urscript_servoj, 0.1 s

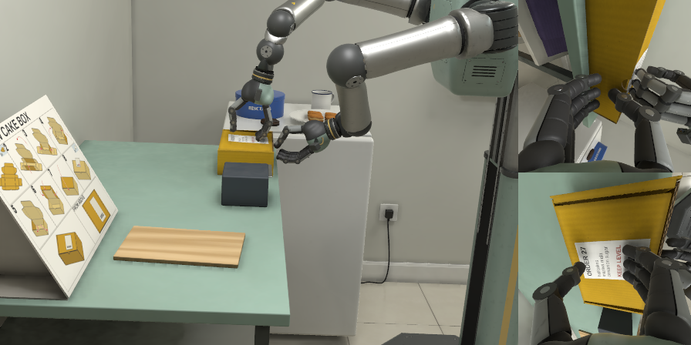R joints 104 10 -120 81 -60 5 -19, 640 -47 95, 24 1 -97, -97 -1 -24, 57, tips 0 -39 145, 23 34 147, 0 36 146, -23 36 147. L joints 78 13 -133 110 33 -81 -81, 540 -42 45, 87 -20 -45, 46 0 89, 11, tips 0 14 144, 23 -14 147, 0 -14 146, -23 -14 146. Torso joints 803. Base. Camera 588 1846 559, 1 -95 -30, -100 -2 4
servoj([1.8144, 0.1679, -2.0960, 1.4058, -1.0403, 0.0839, -0.3240]) # right
rq_move(139) # right
set_thumb([0.000, -0.039, 0.145]) # right
set_index([0.023, 0.034, 0.147]) # right
set_middle([0.000, 0.036, 0.146]) # right
set_ring([-0.023, 0.036, 0.147]) # right
servoj([1.3591, 0.2232, -2.3253, 1.9216, 0.5774, -1.4074, -1.4131]) # left
rq_move(234) # left
set_thumb([0.000, 0.014, 0.144]) # left
set_index([0.023, -0.014, 0.147]) # left
set_middle([0.000, -0.014, 0.146]) # left
set_ring([-0.023, -0.014, 0.146]) # left
set_torso([0.803])
set_base([0.000, 0.000, 0.0000])

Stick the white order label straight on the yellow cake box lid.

servoj([1.8148, 0.1934, -2.0859, 1.4869, -1.0462, 0.0444, -0.2802]) # right
rq_move(127) # right
set_index([0.023, 0.043, 0.148]) # right
set_middle([0.000, 0.042, 0.146]) # right
set_ring([-0.023, 0.042, 0.148]) # right
servoj([1.3553, 0.2275, -2.3189, 1.9191, 0.5735, -1.4027, -1.4164]) # left
rq_move(226) # left
set_thumb([0.000, 0.018, 0.146]) # left
set_index([0.023, -0.013, 0.146]) # left
set_base([0.000, 0.000, 0.0002])
